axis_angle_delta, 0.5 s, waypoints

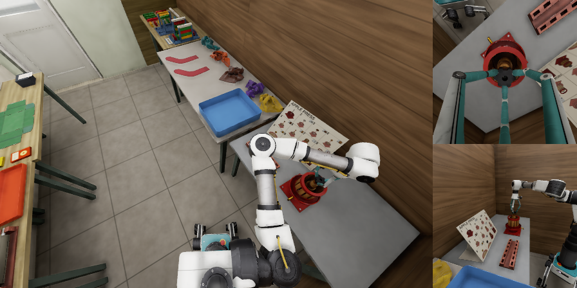R 364 -567 243, 0 -1 -100, 78 -62 1, 33, tips 0 -23 197, 18 14 198, -20 11 199. Base. Camera 119 -13 1047, 52 -1 -85, -3 -100 -1

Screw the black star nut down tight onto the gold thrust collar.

position: 0.0 0.2 0.0; rotation: 0.01 -0.01 -1.00 42.8; gripper: 1.8; thumb: 0.0 2.8 -1.0; index: -3.7 -2.3 -1.9; middle: 4.0 -2.1 -2.0
base: 0.0 0.0 0.0
